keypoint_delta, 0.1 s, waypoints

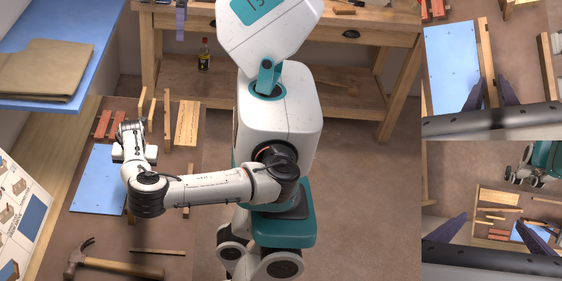R -52 737 1396, 0 100 0, -3 0 -100, 128. L -162 1070 1017, 1 96 26, 100 0 -5, 36. Base. Camera 1974, 4 66 75, 100 -6 0

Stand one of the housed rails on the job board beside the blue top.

R501500500 L500500501508500499492500498 B500500500
